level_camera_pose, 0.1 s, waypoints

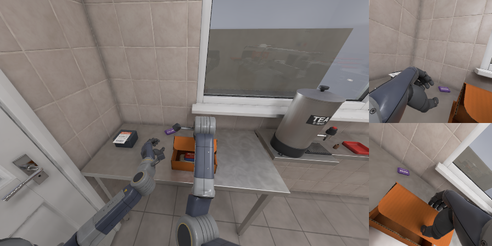R 68 434 472, 1 99 11, 11 -11 99, 55, tips 15 11 124, 21 82 125, 4 82 125, -12 82 122, -27 84 109. L -131 468 479, 40 49 78, 66 43 -61, 32, tips 15 -23 125, 22 -71 126, 4 -70 125, -13 -71 122, -27 -73 109. Base. Camera 626, 0 56 83, 100 0 0
R517608368501599511511489599055t500500500i500500500m500500500r500500500l500500500 L467617370540549578566543439032t500500500i500500500m500500500r500500500l500500500 B500500500

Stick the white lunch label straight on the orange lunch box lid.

R517617366504596529511470595053m500499501 L449621375534556575551556435033t501501499
